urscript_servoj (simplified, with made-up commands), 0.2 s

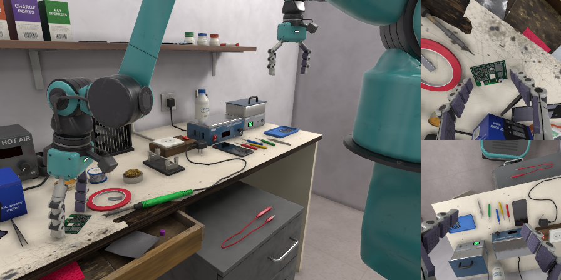R joints -8 28 121 0 90 16, 574 -102 273, 0 0 -100, 14 99 0, 116. L joints 46 60 156 -2 80 13, 429 608 17, 9 15 -98, -86 51 0, 77. Torso joints 203. Camera -146 590 347, 84 -46 -31, -48 -88 1
right: servoj([-0.1373, 0.4935, 2.1194, 0.0008, 1.5711, 0.2737])
right: rq_move(0)
left: servoj([0.8080, 1.0417, 2.7179, -0.0388, 1.3942, 0.2322])
left: rq_move(86)
set_torso([0.203])

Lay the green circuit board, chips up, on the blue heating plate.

right: servoj([-0.1386, 0.4953, 2.1187, 0.0002, 1.5716, 0.2749])
left: servoj([0.8083, 1.0461, 2.7177, -0.0383, 1.3955, 0.2319])
left: rq_move(118)
